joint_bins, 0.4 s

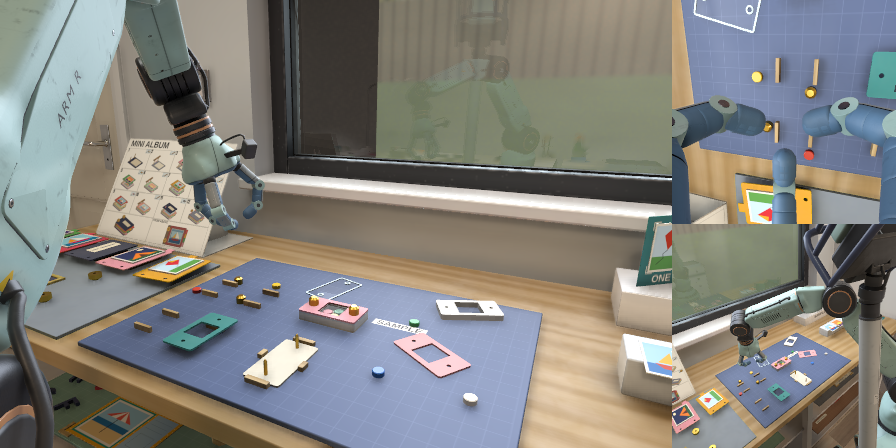R joints -55 28 79 -32 68 -100, 400 407 148, 30 -17 -94, -92 21 -33, 29, tips 0 -23 133, 19 12 132, -19 12 132. Torso joints 152. Base. Camera 6 -218 338, 69 68 -26, 70 -71 0

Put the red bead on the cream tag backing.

134 156 95 184 133 126 53 128 128 128 128 128 128 128 128 128 128 128 128 128
